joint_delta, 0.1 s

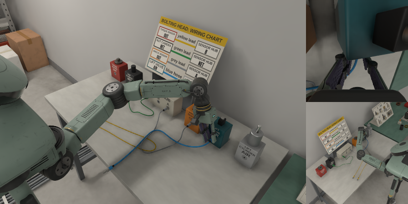R joints -15 99 80 75 -107 -82 -60, 775 -328 59, 0 -37 -93, -4 -93 37, 26. Torso joints 578. Base. Camera 92 -593 801, 59 52 -62, 67 -74 1

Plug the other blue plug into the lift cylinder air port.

R497504502503495501499500 B500500500
